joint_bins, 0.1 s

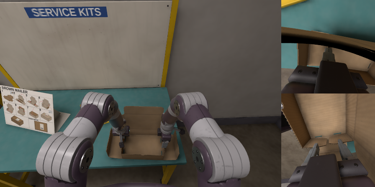R joints -8 36 46 78 1 21 -82, 430 -134 87, -2 0 -100, 100 -1 -2, 65. L joints -11 33 49 81 -27 5 36, 458 122 84, 21 0 -98, -1 -100 0, 0. Torso joints 792. Base. Camera 21 1 891, 72 1 -70, 2 -100 0

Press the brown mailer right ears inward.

128 128 128 128 128 128 128 179 128 128 128 128 128 128 128 14 128 128 128 128
